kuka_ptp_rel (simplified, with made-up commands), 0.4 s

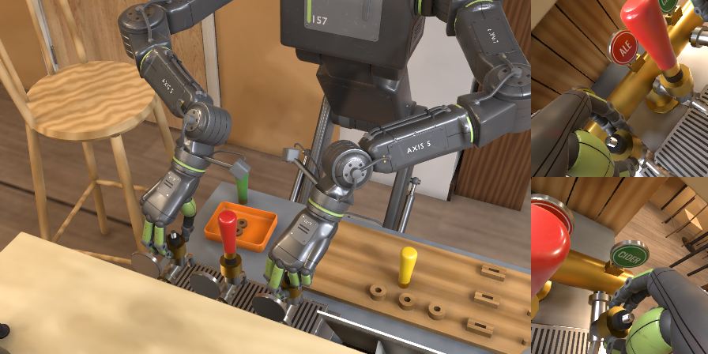R joints 82 21 -91 76 47 -78 83, 627 -108 151, 0 0 -100, 93 -37 0, 29, tips 13 25 124, 25 68 125, 5 69 125, -10 42 57, -22 41 52. L joints 85 31 -95 78 66 -49 37, 626 111 152, 0 -1 -100, -94 35 0, 29, tips 17 -25 125, 24 -69 126, 6 -69 125, -10 -41 57, -22 -40 52. Torso joints 425. Base. Camera 1284 385 985, -69 -33 -65, -42 91 -2

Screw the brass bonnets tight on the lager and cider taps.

R: PTP_REL {A1 -0.12, A2 -1.12, A3 0.21, A4 -1.01, A5 -0.29, A6 -2.26, A7 2.77}
R: GRIP(13.5)
R: SET_ring({ring_x -0.9, ring_y 1.1, ring_z -1.3})
L: PTP_REL {A1 -0.34, A2 0.14, A3 0.60, A4 -1.20, A5 3.31, A6 1.27, A7 -6.29}
L: GRIP(14.3)
L: SET_thumb({thumb_x -0.4, thumb_y 1.0, thumb_z 0.0})
L: SET_ring({ring_x -0.2, ring_y -1.4, ring_z -0.8})
